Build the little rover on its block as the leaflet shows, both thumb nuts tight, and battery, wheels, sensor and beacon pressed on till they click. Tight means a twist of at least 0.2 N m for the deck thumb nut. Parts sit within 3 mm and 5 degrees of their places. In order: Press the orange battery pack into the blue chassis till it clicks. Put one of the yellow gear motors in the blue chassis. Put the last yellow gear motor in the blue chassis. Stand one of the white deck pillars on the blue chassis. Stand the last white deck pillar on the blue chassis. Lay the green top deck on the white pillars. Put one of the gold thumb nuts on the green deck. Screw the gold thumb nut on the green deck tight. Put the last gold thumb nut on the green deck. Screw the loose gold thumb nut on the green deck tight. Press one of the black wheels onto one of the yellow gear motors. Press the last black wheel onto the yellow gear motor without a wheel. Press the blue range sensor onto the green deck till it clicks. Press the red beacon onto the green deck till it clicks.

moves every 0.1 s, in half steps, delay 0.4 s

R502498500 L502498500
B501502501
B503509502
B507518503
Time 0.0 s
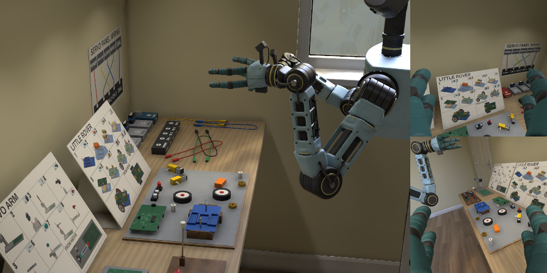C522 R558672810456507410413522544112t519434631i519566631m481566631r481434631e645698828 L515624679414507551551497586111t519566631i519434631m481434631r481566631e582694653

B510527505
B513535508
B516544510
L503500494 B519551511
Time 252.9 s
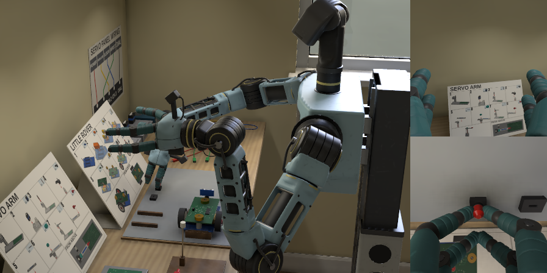C522 R458736735472596505484500401005t518489630i519511631m481504630r481495630e546663752 L460624569407507537537497593111t519566631i519434631m481434631r481566631e530694553

R482496498491500452500
R490492497495500472500
R506488498503500508500e513490518
R522486499509500540500e568488579
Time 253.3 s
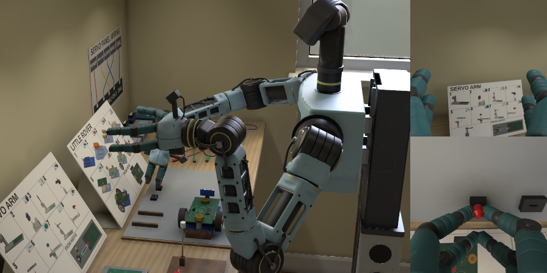C522 R458736735479598504484501401005t519489630i519511631m481504630r481495630e544663750 L460624569407507537537497593111t519566631i519434631m481434631r481566631e530694553

R529486499509500555500
R527488496
R514492495499500513500
R495498496496500476500
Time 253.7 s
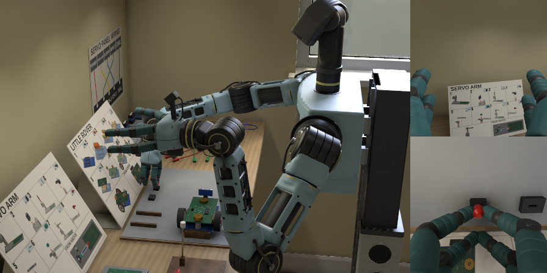C522 R456736735487599503484501401005t519489630i519511631m481504630r481495630e537663744 L459625569407507537537497593111t519566631i519434631m481434631r481566631e530694553

R482500498492500450500
R482496495490500448500
hold
R500490497499500496500
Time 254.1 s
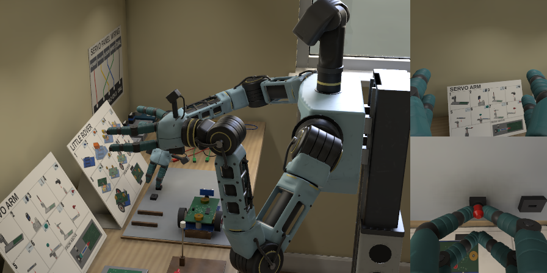C522 R458736736474596505484501401005t519489630i519511631m481504630r481495630e544662751 L460624570407507537537497593111t519566631i519434631m481434631r481566631e529694553

R513488498505500521500
R518488497505500528500
hold
hold
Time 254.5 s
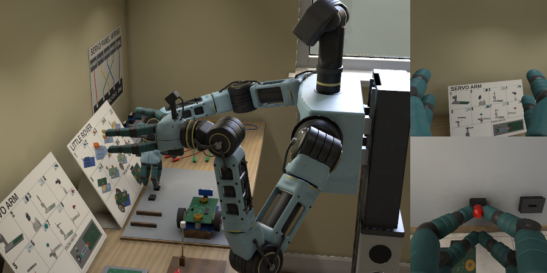C522 R456737735496600501484500401005t518489630i519511631m481504630r481495630e534662740 L459625569407507537537497593111t519566631i519434631m481434631r481566631e529694553

hold
hold
hold
hold
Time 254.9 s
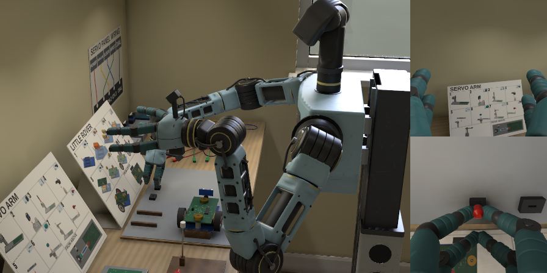C522 R457736735483598503484500401005t518489630i519511631m481504630r481495630e540662747 L460624570407507537537497593111t519566631i519434631m481434631r481566631e529694553

R509490499503500515500
R514490500505500528500i500456461
R516490499504500527500
R512492499501500512500
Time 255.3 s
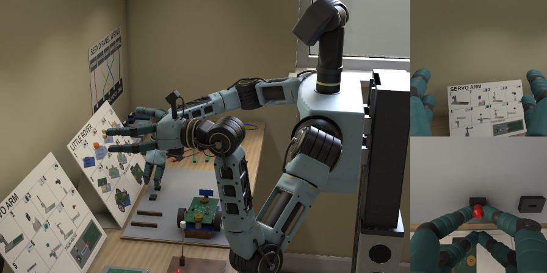C522 R457736735483598503484500401005t518489630i519511631m481504630r481495630e540662748 L460624569407507537537497593111t519566631i519434631m481434631r481566631e529694553

R497496500497500482500
R484500501492500454500
R480498499491500445500
hold
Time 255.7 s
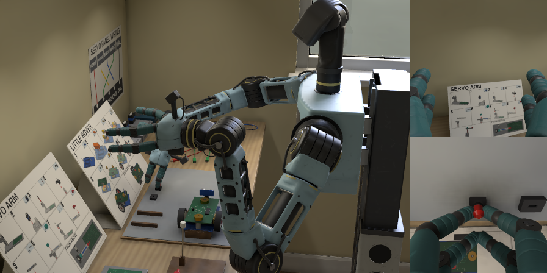C522 R458735735471595505484501401005t518489630i519511631m481504630r481495630e545662752 L460624569407507537537497593111t519566631i519434631m481434631r481566631e529694553

R498496497499500491500
R512496499506500525500e543494551
R523492498510500552500e584490592
R527492496507500549500
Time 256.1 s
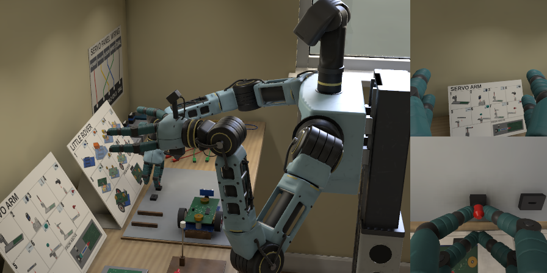C522 R456736735494600501484500401005t519489629i519511631m481504630r481495630e534662741 L460624569407507537537497593111t519566631i519434631m481434631r481566631e529694553

R518496495t500528482
R502502499497500495500
R485508503492500461500t500525485i499459466m500464469r500536469
R480506502489500446500t500520490i499464475m500469477r500531477
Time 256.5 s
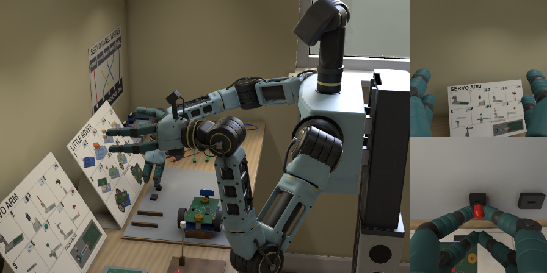C522 R458735735475597506484502401005t519489629i519511631m481504630r481495630e543661751 L460624569407507537537497593111t519566631i519434631m481434631r481566631e530694553

R486502498492500457500t500516493i499470482m500475484r500525484
R495498496496500481500t500518491i499467478m500472480r500528480
R506494498502500510500t500522488i499464474m500468476r500532476
R513492498505500528500t500525486i499460469m500465471r500535471
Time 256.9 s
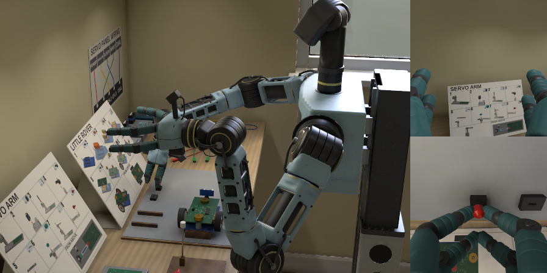C522 R457736736482598504484501401005t519489629i519511631m481504630r481495630e542661749 L460624569407507537537497593111t519566631i519434631m481434631r481566631e530694553

R513492498504500527500t500528483i500457464m500462466r500538466
Rt499530481i500456460m500460462r500540463
Rt499529481i500456461m500461463
Rt500524486i500461470m500466472r500534472
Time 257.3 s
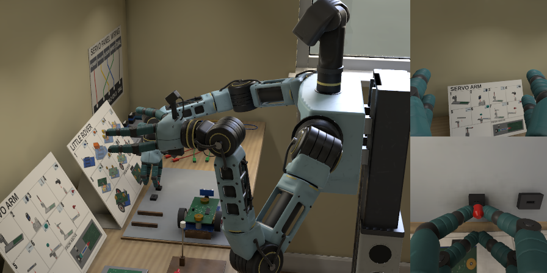C522 R456736735490599502484501401006t519489630i519511631m481504630r481495630e536662743 L460624569407507537537497593111t519566631i519434631m481434631r481566631e530694553

Rt500518491i499467478m500472480r500528480
Rt500513495i499475486m500480488r500520488
Rt500513495i499475486
Ri499475486
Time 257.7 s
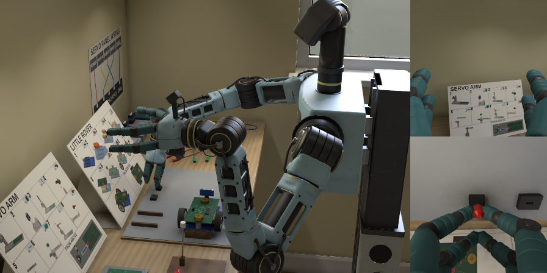C522 R457735735483599503484500401005t518489629i519511631m481504630r481495630e539661747 L460624569407507537537497593111t519566631i519434631m481434631r481566631e530694553

R502500499
hold
R500502497
hold
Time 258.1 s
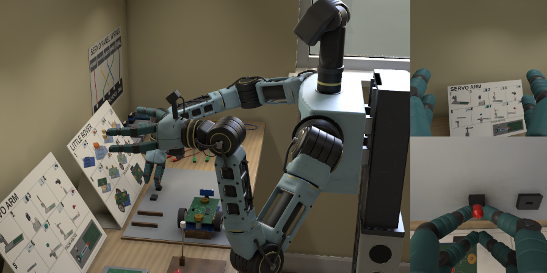C522 R457735735483599503484500401006t519488630i519511631m481505630r481495630e540661747 L460624569407507537537497593111t519566631i519434631m481434631r481566631e530694553

Rt500515494i499474485m500478487r500522487
Rt500518491i499470481m500474482r500526483
R502502499t500522489i499466476m500470478r500530478
Rt500525486i499462471m500466473r500534473
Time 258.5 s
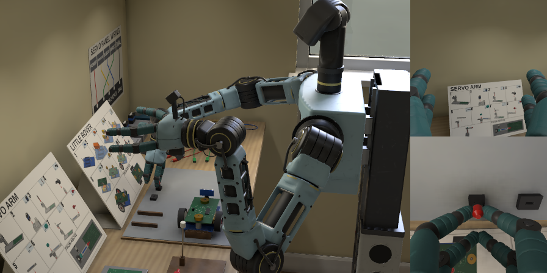C522 R457735735483599503484500401006t519488630i519511631m481505630r481495630e539661747 L460624569407507537537497593111t519566631i519434631m481434631r481566631e530694553

R502500499t500528483i500458465m500462467r500538467
R502484496t500530481i500456461m500460463r500540463
R503464493m500460462
R515452470
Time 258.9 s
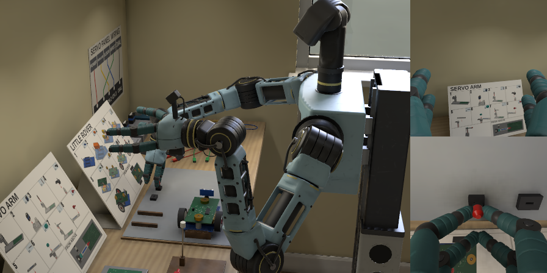C522 R457735735483599503484500401006t519488630i519510631m481505630r481495630e539661747 L460624569407507537537497593111t519566631i519434631m481434631r481566631e530694553

R532452441500500503500t500527484i499459466m500463468r500537468e515476521
R549460409t500523487i499462471m500467473r500533473
R558466388t500526485i499459467m500463469r500537469
R565470376497500502500t500529481i500456461m500460463r500539463
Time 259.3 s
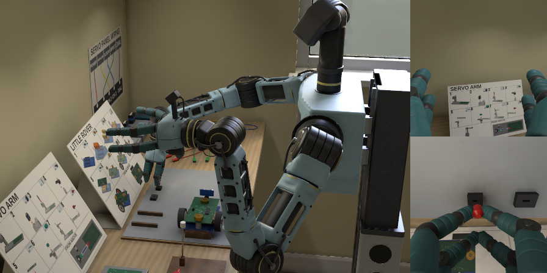C522 R457733734483599503484500401005t519489630i519510631m481504630r481495630e540661748 L460624569407507537537497593111t519566631i519434631m481434631r481566631e530694553

R567470372t500530481m500460462r500540463
R568470371
R567470372497500502500i500456460
R568472371e475498478
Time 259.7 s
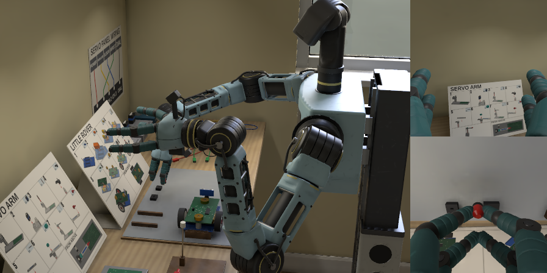C522 R464726720482598503484500401005t519489630i519510631m481504630r481495630e542657751 L460624569407507537537497593111t519566631i519434631m481434631r481566631e530694553

R566472371e468498471
R564474379497500500500e463498465
R558474391497500500500
R547480413
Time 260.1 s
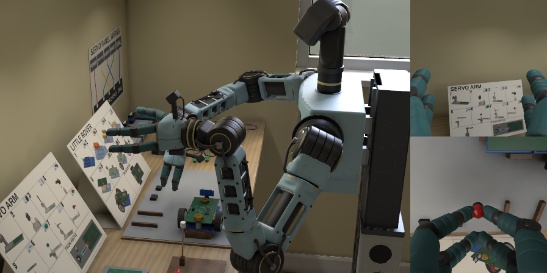C522 R476721697479598502484498401005t519489630i519510631m481504630r481495630e541657750 L460624569407507537537497593111t519566631i519434631m481434631r481566631e530694553

R532486438498500501500t500529482i500456461m500461463r500539464
R519492465t500526485i499459466m500463468r500536469
Rt500521489i499465475m500469477r500531477
Rt500515494i499472483m500476485r500524485
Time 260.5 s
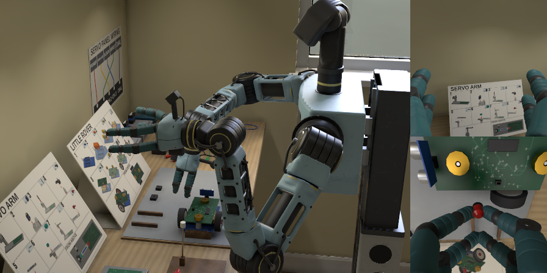C522 R485717679479598501484497401005t519489630i519510631m481504630r481495630e535657744 L460624569407507537537497593111t519566631i519434631m481434631r481566631e529694553

Rt500513495i499475486m500480488r500520488
Ri499475486
Ri499475486
hold
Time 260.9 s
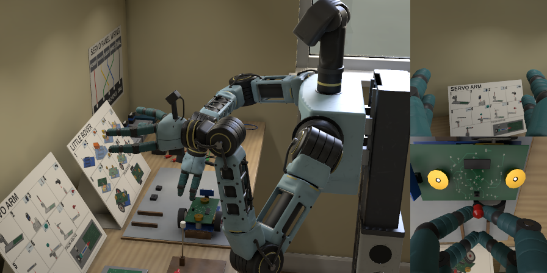C522 R488716674479598501484497401005t519489630i519510631m481505630r481495630e534657742 L460624569407507537537497593111t519566631i519434631m481434631r481566631e529694553

hold
R502498503
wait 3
R502512499502498496500
R499524498503498493500
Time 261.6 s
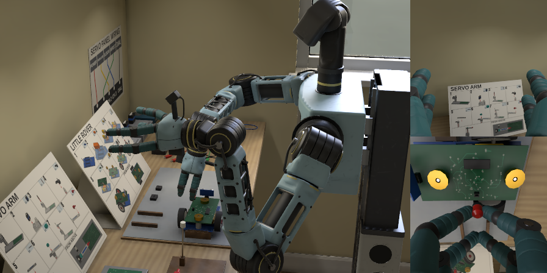C522 R488716674479598500484497401006t519488630i519510631m481505630r481495630e534657742 L460624569407507537537497593111t519566631i519434631m481434631r481566631e529694553

R499532498
R500528500502500496500
R503524500
R503518500
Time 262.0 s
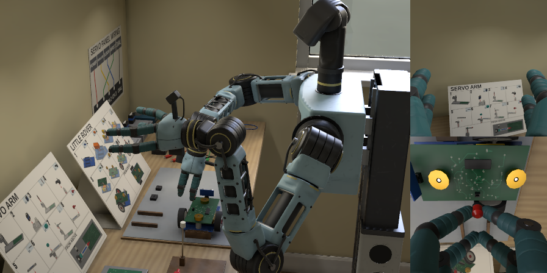C522 R488717674480598501485498401006t519488630i519510631m481505630r481495630e533658742 L460624569407507537537497593111t519566631i519434631m481434631r481566631e529694553

R503512500
hold
hold
hold
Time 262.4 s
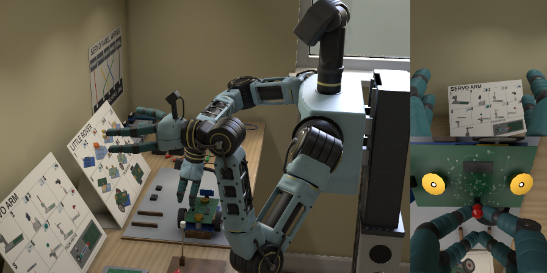C522 R487721674482598502485499401006t519488630i519510631m481505630r481495630e533659740 L460624569407507537537497593111t519566631i519434631m481434631r481566631e529694553

R503504500
R503508500
hold
hold
Rt500518491i499471482m500475483r500525483
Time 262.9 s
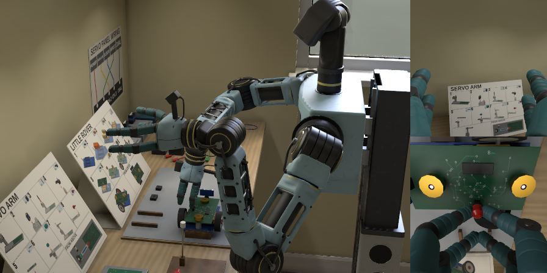C522 R487722674482598502485499401006t519488630i519510631m481505630r481495630e533660740 L460624569407507537537497593111t519566631i519434631m481434631r481566631e529694553

Rt500522489i499467478m500471479r500529479
Rt500524487i499464474m500467475r500533475
Rt500527484i499461469m500464470r500536470
R503500500t500528483i499459466m500462467r500537468
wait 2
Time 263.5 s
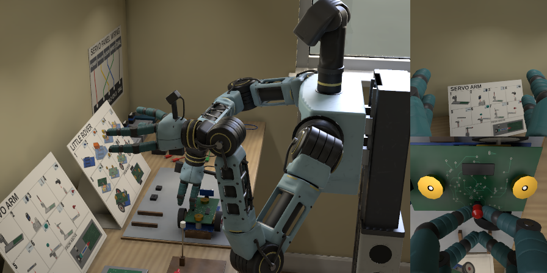C522 R487723674482598502485499401005t519488630i519510630m481504630r481495630e533660740 L460624569407507537537497593111t519566631i519434631m481434631r481566631e529694553

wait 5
Rt500520489i499468479m500471479r500529479
Rt500506498i500490496m500491496r500509496
Rt500499500i500501500m500501500r500499500
Rt500497500i500503500m500503500r500497500
R501500502t500495500i500506500m500506500r500494500
Rt500493500i500507500m500510500r500490500
Rm500510501
Rt500499501i500503500r500493501
hold
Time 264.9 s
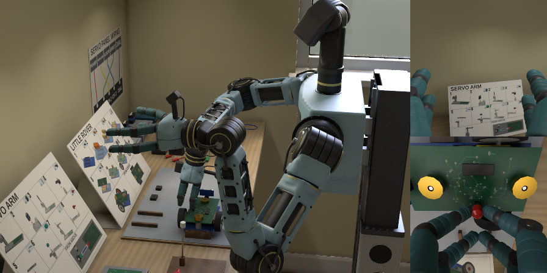C522 R488723674482598502485499401012t519484630i519513631m481508630r481492630e533661740 L460624569407507537537497593111t519566631i519434631m481434631r481566631e529694553

Rm500502500
R503492500t500501500
R503472500r500499500
R507448503t500494500i500507500m500507500r500492500
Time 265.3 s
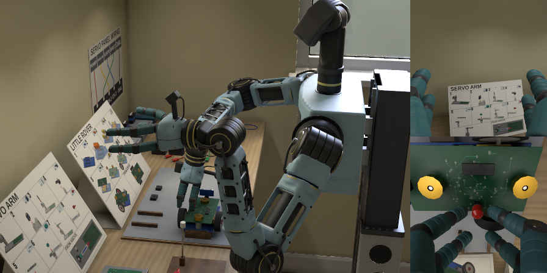C522 R487723674482598502485499401022t519480631i519518631m481517631r481483631e533661740 L460624569407507537537497593111t519566631i519434631m481434631r481566631e529694553

R522426507t500482500i500519500m500519500r500481500
R542414512t500482500i500519500m500519500r500481500
R570406517
R587408522
R582422523
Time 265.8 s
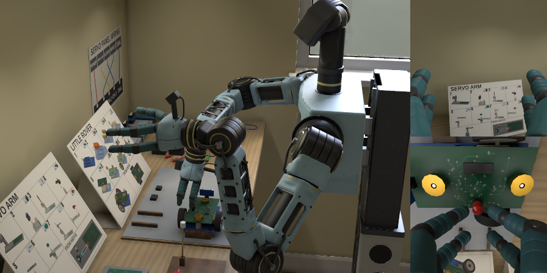C522 R488718674482598502485499401027t519478631i519521631m481521631r481479631e533658741 L460624569407507537537497593111t519566631i519434631m481434631r481566631e529694553

R564444518499500498500t500499500
R540468511
hold
hold
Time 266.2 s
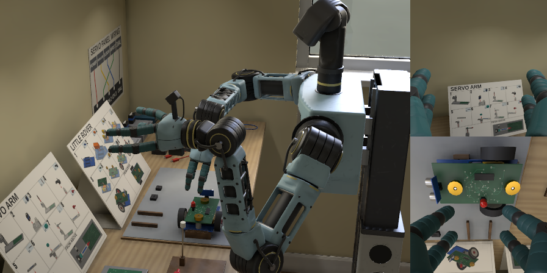C522 R498704677481598501485499401058t519463631i519537631m481537631r481463631e538653748 L460624569407507537537497593111t519566631i519434631m481434631r481566631e529694553

hold
hold
hold
hold
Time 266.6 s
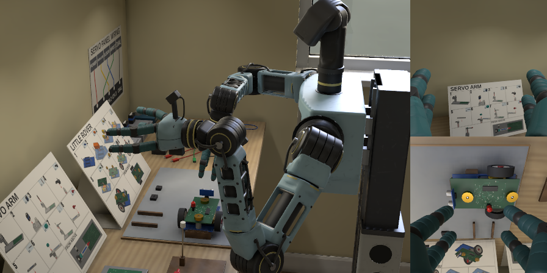C522 R505698679482598501485498401059t519462631i519538631m481538631r481462631e540651750 L460624569407507537537497593111t519566631i519434631m481434631r481566631e529694553

hold
hold
hold
hold
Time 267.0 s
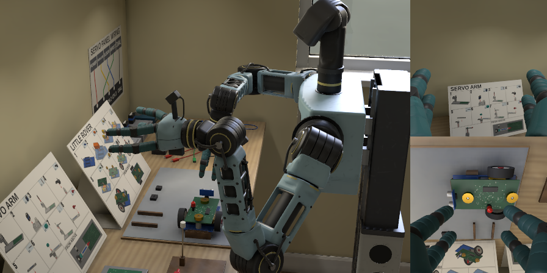C522 R505698679482598501485498401059t519462631i519538631m481538631r481462631e540651750 L460624569407507537537497593111t519566631i519434631m481434631r481566631e529694553

hold
hold
hold
hold
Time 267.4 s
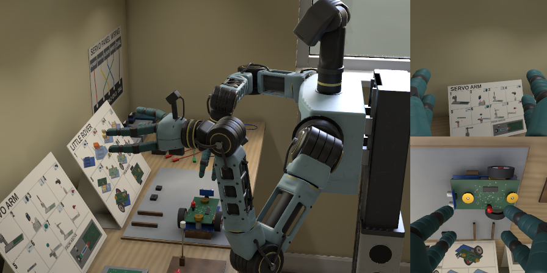C522 R505698679482598501485498401059t519462631i519538631m481538631r481462631e540651750 L460624569407507537537497593111t519566631i519434631m481434631r481566631e529694553

done
